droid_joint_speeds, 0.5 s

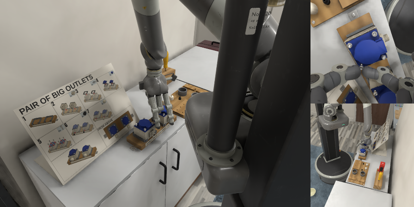R joints -67 45 -38 124 50 36 137, 436 263 90, 0 0 -100, -96 -30 0, 1, tips 0 -15 158, 30 102 173, 0 10 160, -30 101 174. Torso joints 779. Base. Camera -335 336 674, 81 -8 -58, -10 -99 -1

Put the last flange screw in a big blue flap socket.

[0.00, 0.00, 0.00, 0.00, 0.00, 0.00, 0.00, 0.92, 0.000, -0.017, 0.004, 0.000, 0.016, -0.011, 0.000, 0.022, 0.004, 0.000, 0.019, -0.010, 0.000, 0.000, 0.000, 0.000]
